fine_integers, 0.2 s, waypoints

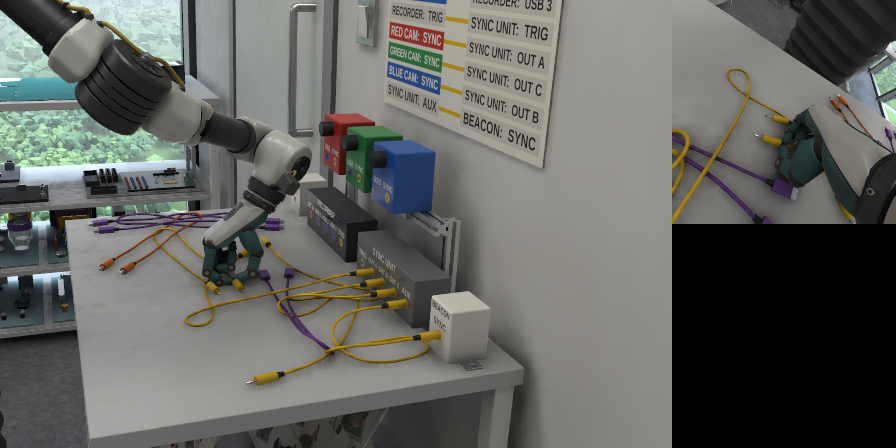R 171 -539 -5, -9 -12 -99, -45 89 -7, 0, tips 18 38 105, 19 54 106, 6 43 69, -9 40 61, -20 39 55. Base. Camera -955 -890 494, 94 16 -31, 17 -98 3
17087,-53890,-519,6943,-29378,1492,0,1772,3799,10532,1904,5370,10632,622,4345,6904,-948,4004,6058,-2043,3898,5478,0,0,0

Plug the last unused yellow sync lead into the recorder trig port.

17071,-53893,-23,6938,-29387,1522,0,1869,4623,10099,2104,4470,10232,622,4345,6604,-949,4005,5758,-2043,3898,5278,2,4,1
